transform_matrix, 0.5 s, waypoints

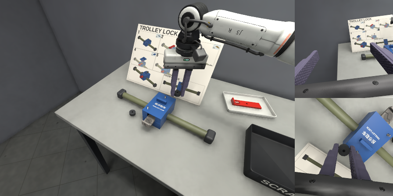R 545 -141 911, 0 0 -100, 7 100 0, 26. L 426 414 1056, 81 -58 -7, -58 -81 3, 128. Base. Camera 153 -4 1252, 73 -3 -68, -5 -100 0
right matrix: -0.998 0.069 0.002 0.545 0.069 0.998 0.003 -0.141 -0.001 0.004 -1.000 0.911; gripper: 0.026
left matrix: 0.073 -0.582 0.810 0.426 -0.017 -0.813 -0.582 0.414 0.997 0.029 -0.070 1.056; gripper: 0.128
base: 0.000 0.000 0.000

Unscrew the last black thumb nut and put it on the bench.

right matrix: -0.391 0.920 0.004 0.525 0.920 0.391 0.004 -0.181 0.002 0.005 -1.000 0.864; gripper: 0.022
left matrix: 0.072 -0.581 0.811 0.426 -0.018 -0.813 -0.582 0.414 0.997 0.027 -0.069 1.057
